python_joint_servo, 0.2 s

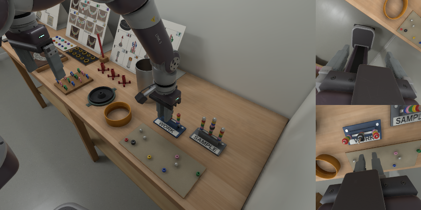R joints 24 50 26 76 -1 28 -4, 469 -370 106, 0 -1 -100, -34 -94 1, 20. L joints -40 23 8 109 0 39 40, 346 -53 293, 0 0 -100, 0 -100 0, 94. Torso joints 870. Base. Camera 50 -518 592, 66 27 -70, 37 -93 -1
right.servo_j([0.415, 0.866, 0.453, 1.325, -0.010, 0.490, -0.063])
right.gripper.move(0.020)
left.servo_j([-0.703, 0.408, 0.144, 1.909, 0.000, 0.682, 0.703])
left.gripper.move(0.094)
torso.move(0.870)
base.move(0.000, 0.000, 0.000)

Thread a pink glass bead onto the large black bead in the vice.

right.servo_j([0.511, 0.843, 0.493, 1.374, -0.012, 0.432, -0.156])
left.servo_j([-0.703, 0.411, 0.143, 1.905, -0.001, 0.684, 0.704])
